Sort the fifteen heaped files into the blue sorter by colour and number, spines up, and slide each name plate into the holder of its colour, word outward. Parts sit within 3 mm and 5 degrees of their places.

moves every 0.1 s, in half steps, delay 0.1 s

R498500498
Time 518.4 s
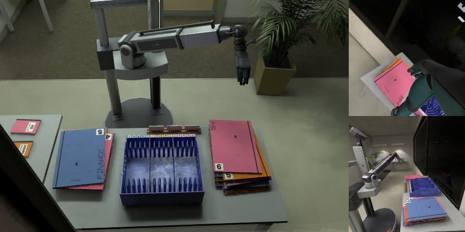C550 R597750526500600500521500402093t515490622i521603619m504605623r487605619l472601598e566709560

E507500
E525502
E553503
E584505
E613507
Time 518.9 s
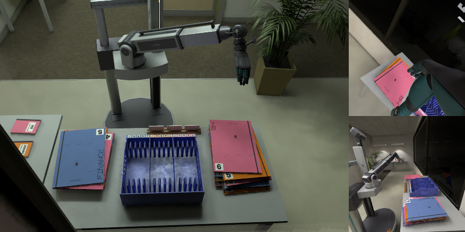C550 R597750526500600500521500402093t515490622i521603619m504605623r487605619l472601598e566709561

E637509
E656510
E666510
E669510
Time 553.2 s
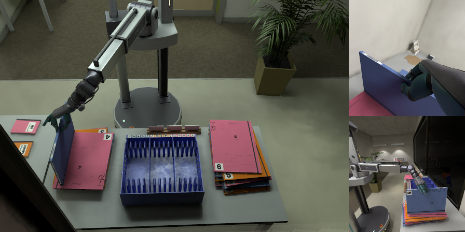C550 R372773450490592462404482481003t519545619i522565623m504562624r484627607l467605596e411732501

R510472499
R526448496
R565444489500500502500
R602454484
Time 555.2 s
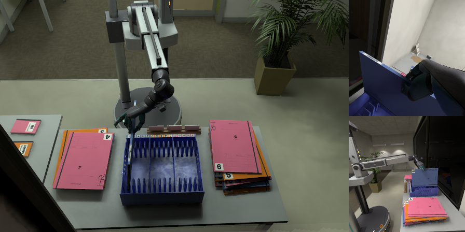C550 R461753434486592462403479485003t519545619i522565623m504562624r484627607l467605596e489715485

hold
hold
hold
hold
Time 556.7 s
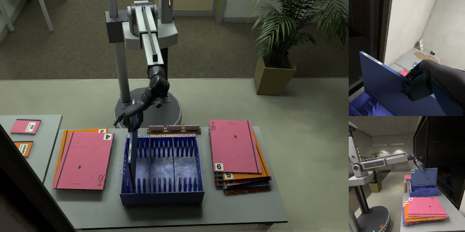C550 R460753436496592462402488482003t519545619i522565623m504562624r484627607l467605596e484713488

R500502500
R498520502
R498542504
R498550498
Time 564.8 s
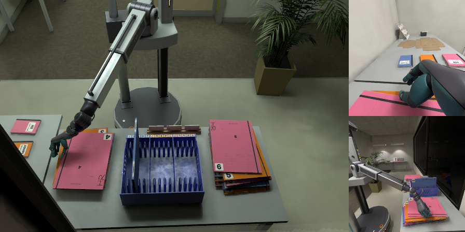C550 R357823443490572431401500515025t515527622i521567623m504568623r487568620l473570608e398781498

R546520497
R560508499
R564502499
R562502499
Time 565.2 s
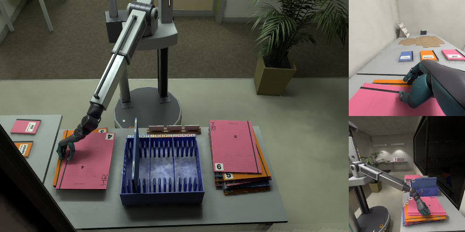C550 R368826443490572431401500515026t515527622i521568623m504568623r487569620l473571608e408783498

R558496498
R536476507500498504500l499499500
R521458516501494512500
R537466539504484526500
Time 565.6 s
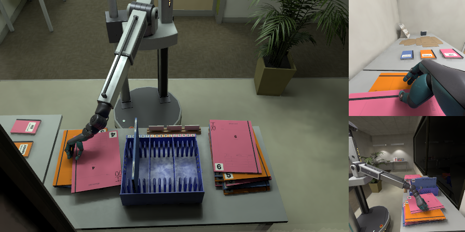C550 R376821444488572431401496513026t515527622i521568623m504568623r487569620l472570608e416780500

R570486557507476539500
R589496569507472545500
R593498571507470547500
R593500571509470547500
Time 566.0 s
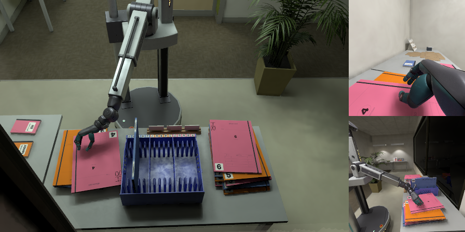C550 R392818458480571432406466493026t515527622i521568623m504568623r487569620l472570608e432785518

R591500569509470547500
R591500571507470547500
R591502571507470547500
R591502569509470547500
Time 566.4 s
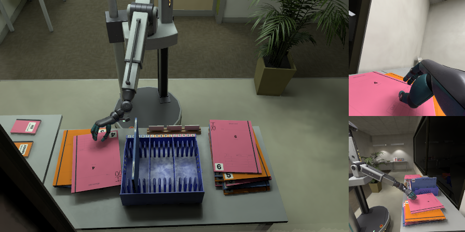C550 R411818473471566431426438472026t515527622i521568623m504568623r487569620l472570608e446791538

R591500569509468547500
R591500571507468547500
R589502569507470547500
R576502558507474539500
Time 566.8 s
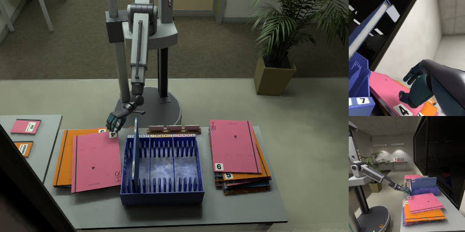C550 R429817487464559428459421455026t515527622i521568623m504568623r487569620l472570608e456795557

R559502545506480531500
R532502524503488516500
hold
R500502498
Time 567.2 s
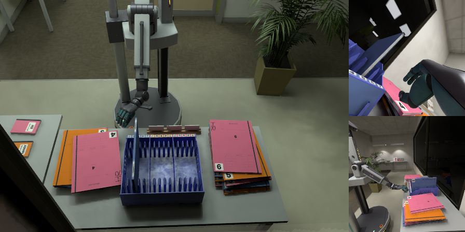C550 R437817494463556426475417450026t515527622i521568623m504568623r487569620l472570608e459796565

R500502498
hold
hold
hold
R498502498
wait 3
R500478500t500496500i500504500m500504500r500504500l501503500
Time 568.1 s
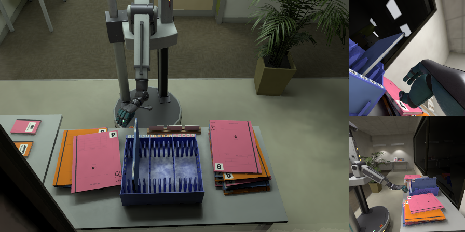C550 R437817494463556426475417450026t515527622i521568623m504568623r487569620l472570608e459796565

R500454500t500493500i500507500m500507500r500507500l501505500
R500446500l500506500
R498452498
R498472498
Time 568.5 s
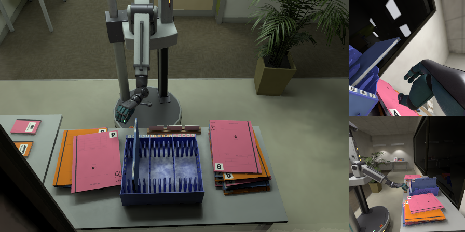C550 R437807494463556426474417450039t515521622i521575623m504575623r487576620l473576607e459788566

R500490498l500501500
Rl500501500
hold
hold
B501494500
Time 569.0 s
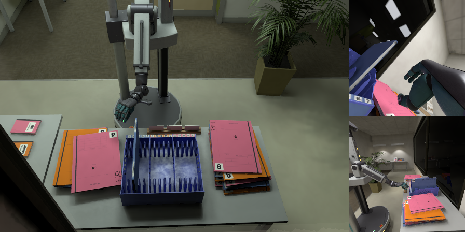C550 R437806494463556426475417450040t515520622i521575623m504575623r487576620l472577607e459787566

B504482500
B507469500
B509458500
B511449500
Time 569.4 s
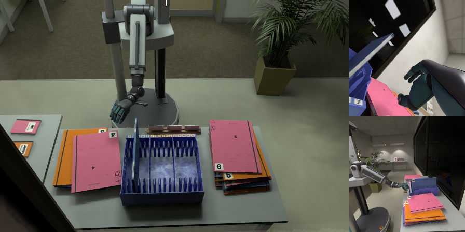C550 R426806489463556426475417450040t515520622i521575623m504575623r487576620l472577607e448787561

B512441500
B513437500
R498500498 B514436499
B514438499
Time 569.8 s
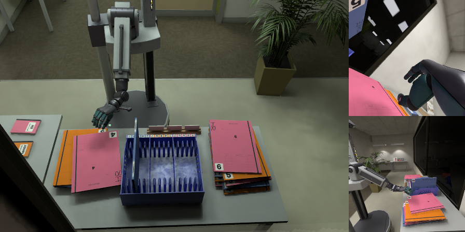C550 R402806478463556426474417450040t515520622i521575623m504575623r487576620l472577607e424787551

B512442500
B511449500
B509459500
B506470500
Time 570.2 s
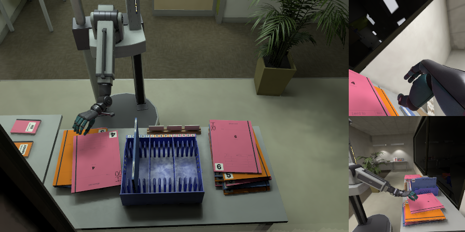C550 R382806469463556426474417450040t515520622i521575623m504575623r487576620l472577607e404787542

R504500500500500502500 B503483500
hold
hold
hold
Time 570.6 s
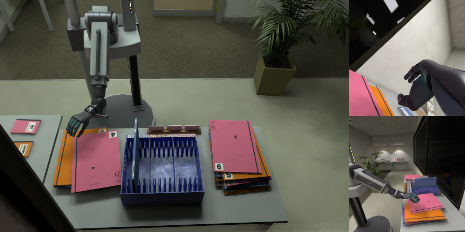C550 R378806468463556426475417450040t515520622i521575623m504575623r487576620l472577607e400787540

hold
hold
hold
hold
R517504465503500488500t500496500i500504500m500504500r500503500l500503499
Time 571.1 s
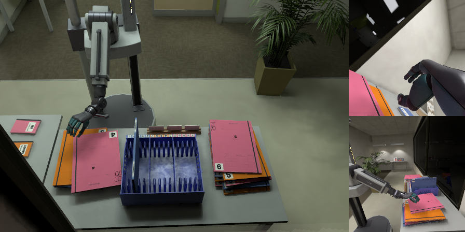C550 R378806468463556426475417450040t515520622i521575623m504575623r487576620l472577607e400787540

R533506428506500476500t500493500i500507500m500507500r500507500l500507499
R550510397510498467500
R557510384511498461500
R561510378511498457500
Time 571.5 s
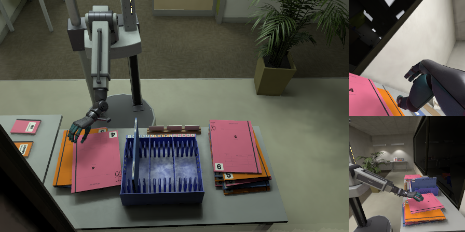C550 R386808452474565429461425446052t515514622i521581623m504581623r487582620l472583606e406784522

R559510378511498457500
R559510376511498459500
R559510378511498459500
R559512376511498457500
